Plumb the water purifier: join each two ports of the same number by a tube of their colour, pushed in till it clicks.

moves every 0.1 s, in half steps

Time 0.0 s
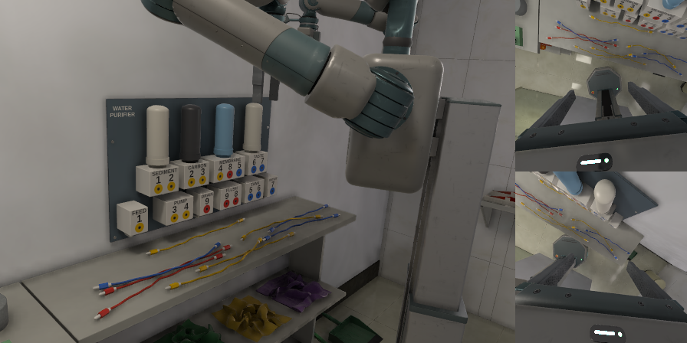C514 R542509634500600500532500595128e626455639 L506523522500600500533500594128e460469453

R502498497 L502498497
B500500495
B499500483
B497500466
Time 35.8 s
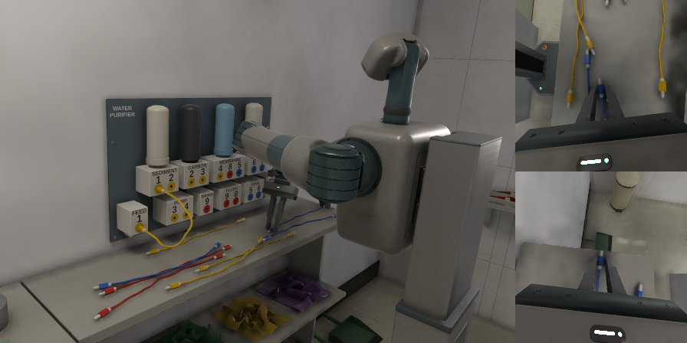C514 R586649687535587536572500430020e638550654 L522649608484594470413501549021e499555556

hold
hold
R500500497500500500480 L500500497500500500479
hold
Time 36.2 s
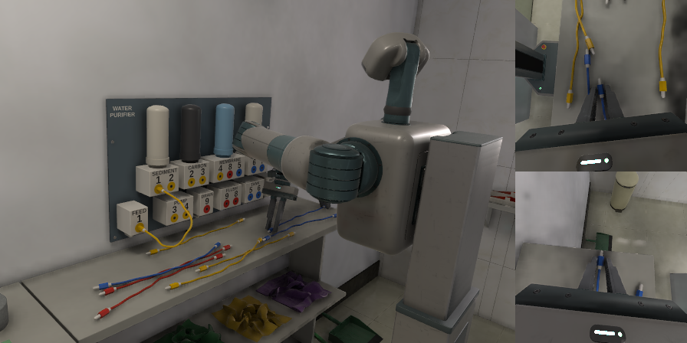C514 R586649687535586536571500430014e637551654 L522649608484594470413500549014e499555556

hold
hold
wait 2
R502478497499496502500 L502476497500502500500
R502452494499492502500 L505452494500506500500
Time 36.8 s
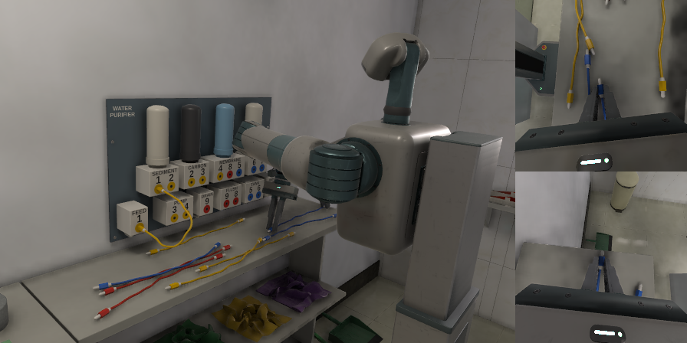C514 R586647687535587536572500431013e638550654 L522648608484594470413501549013e499554555

R501420488502484501500 L505420494502516501500
R494406481502478501500 L505404494500526500500
R482422477503470502500 L500412500500534500500
R469448478503464502500e514478495 L495434506500540500500
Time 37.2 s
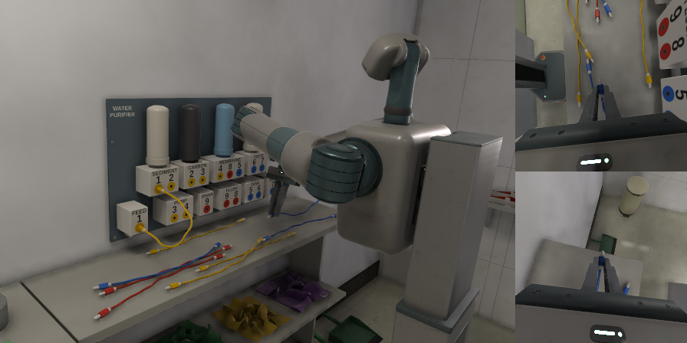C514 R585633684527587542582502442013e645545653 L522633608479594474422500563013e497543554

R461472476503460502500 L491456513499544502500
R455482474502460504500 L490464517499544502500
R454486471502460504500 L490466517500544500500
R455488470501460506500 L493466517500544500500
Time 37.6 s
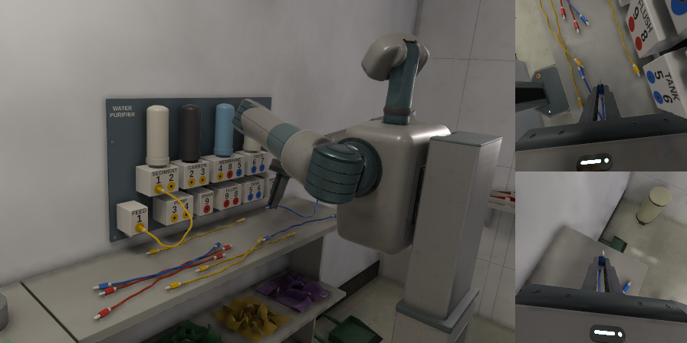C514 R577630680514586548593504464013e647543652 L520626611472594480442500582013e498538554

R455488467501460506500 L493466517500546500500
R454488468501460506500 L494468518500544500500
R454490468501460506500 L495468521500544500500
R452490467500460507500 L495468521501544498500
